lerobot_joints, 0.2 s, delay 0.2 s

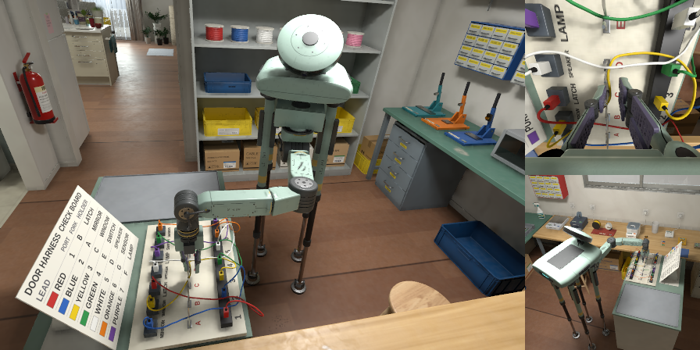R joints -11 94 87 80 87 93 91, 748 -286 77, 0 0 -100, -35 94 0, 20. Torso joints 615. Base. Camera 1381 -20 861, -84 -8 -54, -14 99 7
{"j1.pos": -11.2, "j2.pos": 94.0, "j3.pos": 87.3, "j4.pos": 79.8, "j5.pos": 86.6, "j6.pos": 93.4, "j7.pos": 91.0, "grip.pos": 17, "t1.pos": 614.6, "forward.pos": 0.0, "left.pos": 0.0, "turn_left.pos": 0.0}

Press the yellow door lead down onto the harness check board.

{"j1.pos": -11.2, "j2.pos": 93.7, "j3.pos": 87.6, "j4.pos": 79.8, "j5.pos": 86.9, "j6.pos": 93.1, "j7.pos": 90.9, "grip.pos": 0, "t1.pos": 614.6, "forward.pos": -0.1, "left.pos": -0.1, "turn_left.pos": 0.0}
